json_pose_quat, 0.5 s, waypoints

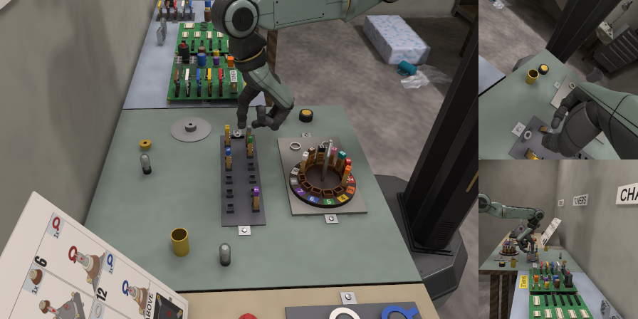R 492 279 61, 27 9 -96, -95 -15 -28, 6, tips 27 21 149, 27 50 139, 7 43 87, -13 42 77. Camera 454 967 572, 9 -74 -66, -99 -12 1
{"arm": {"position": [0.492, 0.279, 0.061], "rotation": [0.123, -0.754, 0.641, -0.073], "gripper": 0.006, "thumb": [0.027, 0.021, 0.149], "index": [0.027, 0.050, 0.139], "middle": [0.007, 0.043, 0.087], "ring": [-0.013, 0.042, 0.077]}}

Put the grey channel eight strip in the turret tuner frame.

{"arm": {"position": [0.493, 0.279, 0.049], "rotation": [0.125, -0.754, 0.641, -0.073], "thumb": [0.028, 0.021, 0.149], "index": [0.027, 0.051, 0.139], "ring": [-0.013, 0.041, 0.077]}}
